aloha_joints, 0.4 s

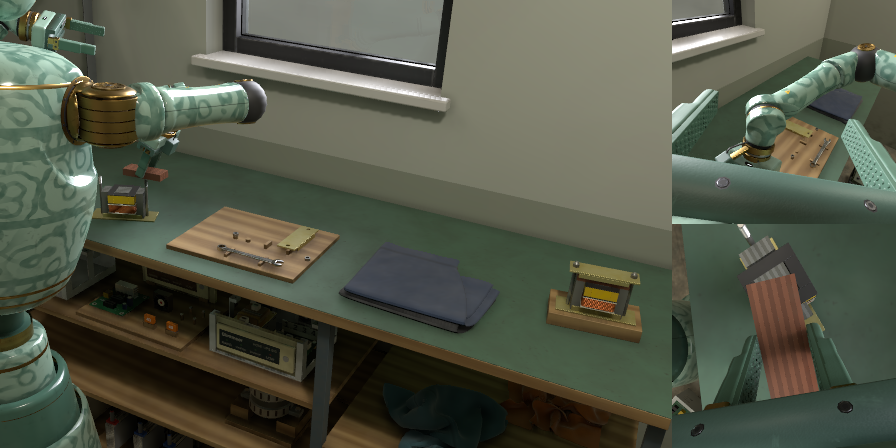R joints 93 34 -102 95 -99 64 -47, 498 -71 142, 2 42 -91, 100 -5 0, 40. L joints 113 50 -87 136 61 -27 -126, 400 -11 471, 38 -91 -18, -92 -35 -15, 110. Torso joints 341. Base. Camera -1065 -927 815, 89 20 -42, 25 -97 7
[1.973, 0.876, -1.520, 2.370, 1.063, -0.467, -2.207, 1.00, 1.630, 0.593, -1.772, 1.666, -1.732, 1.122, -0.825, 0.36, 0.341, 0.000, 0.000, 0.000]

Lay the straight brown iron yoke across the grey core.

[1.972, 0.876, -1.519, 2.371, 1.061, -0.468, -2.205, 1.00, 1.618, 0.401, -1.757, 1.473, -1.629, 1.212, -1.160, 0.00, 0.341, 0.000, 0.000, 0.000]
